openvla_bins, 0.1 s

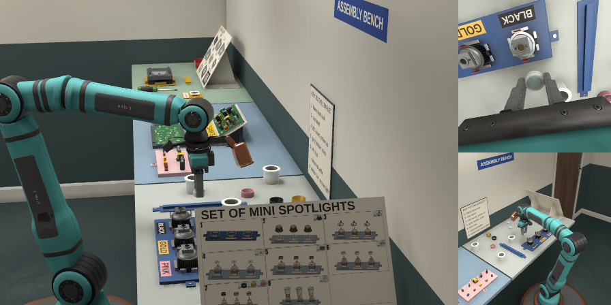R -86 108 1967, 2 94 33, -14 -33 94, 33. Base. Camera 858, -1 -95 -33

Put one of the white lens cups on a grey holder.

119 133 126 128 128 128 58 128 128 128
